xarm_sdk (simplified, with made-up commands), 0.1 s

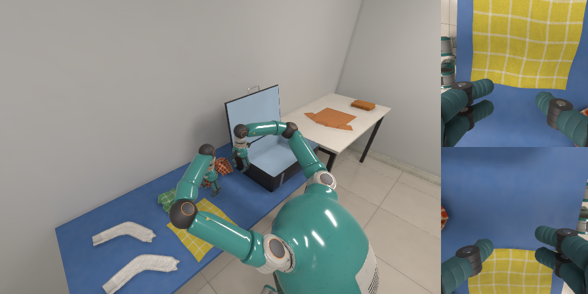R 487 -108 252, 0 -1 -100, -100 -1 0, 39, tips 0 -29 146, 12 27 146, -12 27 146. L 485 130 252, 1 -1 -100, 100 0 1, 40, tips 0 29 146, 12 -28 147, -12 -28 147. Base. Camera -68 630 1011, 57 -60 -56, -73 -68 -1
right.set_servo_cartesian([486.9, -108.1, 251.7, -180.0, -0.6, -89.6])
right.set_gripper_position(266)
right.move_thumb(0.0, -29.1, 145.6)
right.move_index(11.5, 27.4, 146.3)
right.move_middle(-11.5, 27.4, 146.3)
left.set_servo_cartesian([484.7, 130.0, 252.5, 179.7, 0.4, 89.8])
left.set_gripper_position(267)
left.move_thumb(0.0, 28.9, 145.6)
left.move_index(11.5, -27.7, 146.6)
left.move_middle(-11.5, -27.7, 146.6)
base.move(0.0, 0.0, 0.0)

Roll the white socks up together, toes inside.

right.set_gripper_position(268)
right.move_thumb(0.0, -29.4, 145.2)
right.move_index(11.5, 27.6, 146.3)
right.move_middle(-11.5, 27.6, 146.3)
left.set_servo_cartesian([484.7, 130.1, 252.4, 179.7, 0.4, 89.8])
left.set_gripper_position(271)
left.move_thumb(0.0, 28.9, 145.7)
left.move_index(11.5, -28.1, 146.0)
left.move_middle(-11.5, -28.1, 146.0)
base.move(7.4, 33.2, -0.4)
